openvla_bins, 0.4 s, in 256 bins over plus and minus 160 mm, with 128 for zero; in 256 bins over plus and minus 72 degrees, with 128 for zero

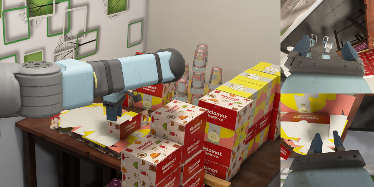R -97 81 1749, -4 92 39, -35 35 -87, 34. L -554 -25 1632, -5 92 38, 98 -3 18, 94. Camera 873, 5 -92 -38

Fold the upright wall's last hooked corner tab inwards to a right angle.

165 115 162 131 69 104 101 128 128 128 128 128 128 255
